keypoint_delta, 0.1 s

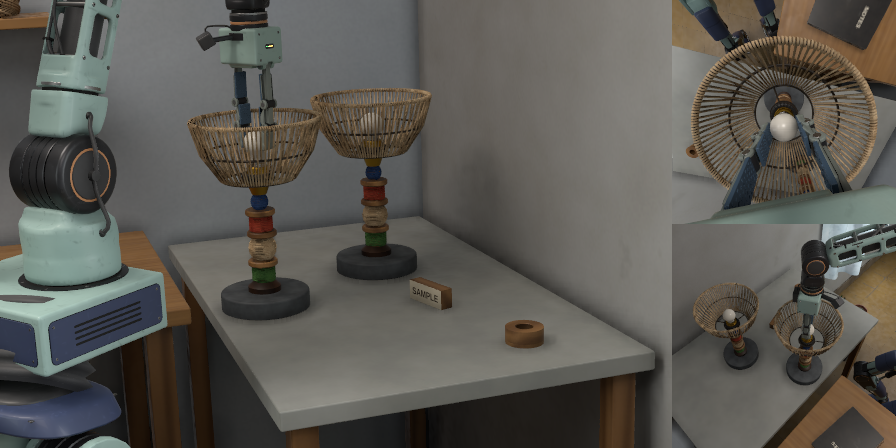R -149 303 1887, 0 100 0, -72 0 70, 43. Base. Camera 1350, -1 24 97, 100 4 0

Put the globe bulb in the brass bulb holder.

R500505500497500503503500497 B500500500
